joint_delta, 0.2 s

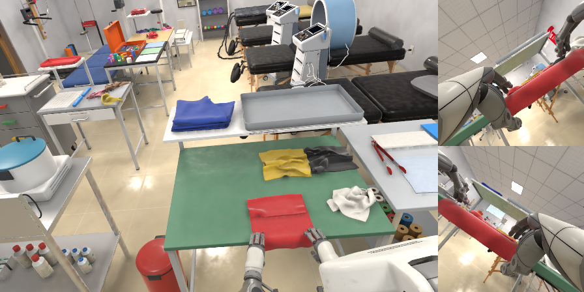R joints 15 32 -57 87 -81 -44 120, 607 -95 -8, 79 16 -59, 58 12 80, 69, tips 12 10 134, 25 94 135, 6 95 135, -11 93 131. L joints 4 23 -33 86 -106 -21 129, 616 110 -9, 78 -20 -59, -58 14 -80, 73, tips 12 -9 134, 24 -103 137, 7 -94 135, -11 -95 131. Torso joints 703. Base. Camera -103 220 1028, 82 1 -57, -6 -99 -10

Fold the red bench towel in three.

R516494492461436476569501t500498500i500500500m500499501r500501500 L539532451468454436597499t500501500i501502498m500500500r500500500 T499
